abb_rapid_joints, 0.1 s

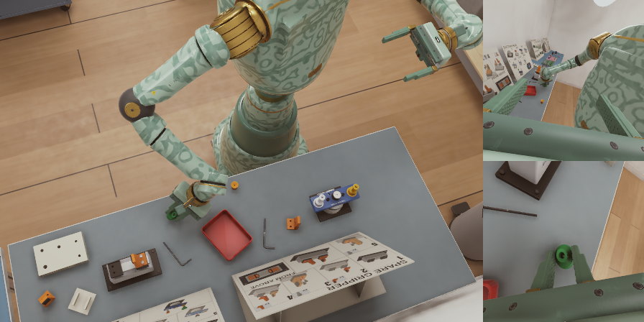R joints -37 56 5 107 57 -109 -53, 143 -579 917, -26 -53 -81, -90 -17 40, 26. L joints 39 40 -32 114 -71 84 -78, 326 64 1300, -37 -93 -7, -93 36 9, 110. Torso joints 496. Base. Camera 530 -770 2288, -25 31 -92, 69 72 5
T_ROB_R: MoveAbsJ [-37.1,55.6,4.7,106.8,57.1,-109.0,-52.7], vmax, fine, tool0;
T_ROB_R: g_MoveTo 25.9;
T_ROB_L: MoveAbsJ [39.0,39.6,-32.4,113.9,-71.4,83.8,-77.7], vmax, fine, tool0;
T_ROB_L: g_MoveTo 110.0;
Set_torso [496.3];
Set_base [0.0,0.0,0.0];

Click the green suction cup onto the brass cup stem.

T_ROB_R: MoveAbsJ [-34.5,61.1,-0.8,105.3,63.7,-110.0,-70.8], vmax, fine, tool0;
T_ROB_R: g_MoveTo 22.2;
T_ROB_L: MoveAbsJ [39.2,39.6,-32.4,113.9,-71.3,83.8,-77.6], vmax, fine, tool0;
Set_torso [495.3];
